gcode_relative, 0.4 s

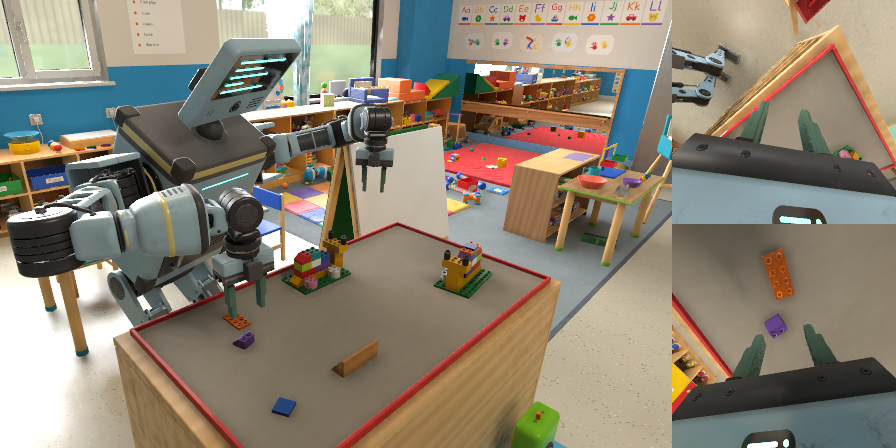R 451 -251 86, 1 0 -100, 32 95 0, 54. L 421 372 166, 0 -1 -100, 93 38 0, 42. Base. Camera 1005 -842 598, -47 80 -38, 86 51 2

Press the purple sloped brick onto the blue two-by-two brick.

T1 G91 G1 X1.3 Y-17.8 Z-24.8 A-0.3 B-0.1 C17.7 S54.3
